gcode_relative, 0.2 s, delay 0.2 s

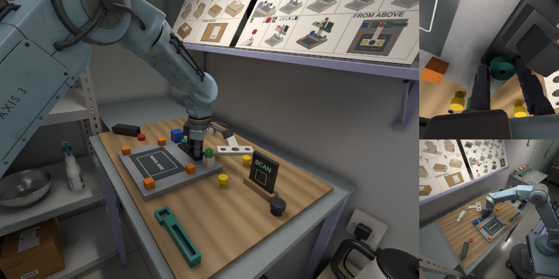R 591 -202 64, 0 0 -100, 100 7 0, 30. Camera 43 -358 392, 87 19 -44, 24 -97 5

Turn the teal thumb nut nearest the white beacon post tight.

G91 G1 X1.2 Y4.9 Z-0.1 A0.0 B0.0 C-24.2 S24.1
